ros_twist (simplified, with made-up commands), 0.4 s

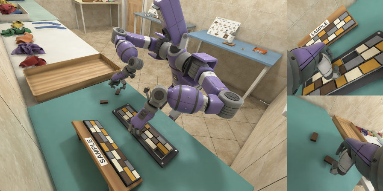R 497 -63 29, 0 0 -100, 78 -63 0, 15, tips 17 26 106, 17 68 107, 7 44 74, -10 40 66. L 546 277 29, -10 -1 -99, -99 -13 10, 15, tips 17 -26 106, 17 -69 108, 6 -43 74, -10 -41 66. Base. Camera 805 610 605, -47 -60 -64, -83 54 10

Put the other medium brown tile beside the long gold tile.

right_twist: {linear: {x: 0.000, y: 0.000, z: 0.000}, angular: {x: 0.00, y: 0.00, z: 0.00}}
right_gripper: {position: 0.016}
right_thumb: {thumb_x: 0.000, thumb_y: 0.000, thumb_z: 0.000}
right_index: {index_x: 0.000, index_y: 0.000, index_z: 0.000}
right_middle: {middle_x: 0.000, middle_y: 0.000, middle_z: 0.000}
right_ring: {ring_x: 0.000, ring_y: 0.000, ring_z: 0.000}
left_twist: {linear: {x: 0.016, y: -0.068, z: 0.028}, angular: {x: 0.10, y: -0.03, z: -0.49}}
left_gripper: {position: 0.015}
left_thumb: {thumb_x: 0.000, thumb_y: 0.000, thumb_z: 0.000}
left_index: {index_x: 0.001, index_y: 0.002, index_z: 0.000}
left_middle: {middle_x: 0.000, middle_y: 0.000, middle_z: 0.000}
left_ring: {ring_x: 0.000, ring_y: 0.000, ring_z: 0.000}
cmd_vel: {linear: {x: 0.000, y: 0.000}, angular: {z: 0.000}}
